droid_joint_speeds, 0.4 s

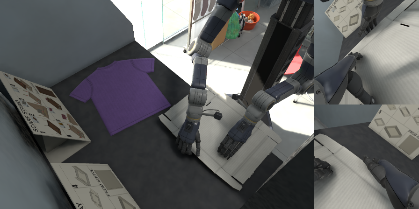R joints -6 45 -44 55 25 -57 30, 578 81 767, -14 18 -97, 96 28 -9, 0, tips 65 95 79, 23 81 105, 5 84 111, -13 78 106, -32 69 91. L joints 2 -6 -8 108 -8 -64 10, 438 175 761, 3 1 -100, -100 -6 -3, 96, tips 15 37 105, 21 -129 107, 4 -131 108, -13 -131 105, -30 -124 84. Torso joints 559. Base. Camera 970 356 1738, -34 -47 -82, -77 64 -4

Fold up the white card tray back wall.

[0.02, 0.00, -0.03, 0.05, 0.00, -0.03, 0.02, 1.00, 0.000, 0.000, 0.000, 0.000, 0.000, 0.000, 0.000, 0.000, 0.000, 0.000, 0.000, 0.000, 0.000, 0.000, 0.000, 0.00, 0.00, 0.00, 0.00, 0.00, 0.00, 0.00, 0.00, 0.001, -0.004, 0.003, -0.003, -0.001, -0.001, 0.000, 0.003, 0.001, 0.000, 0.000, 0.000, 0.000, 0.000, 0.000, 0.000, 0.000, 0.000, 0.000]
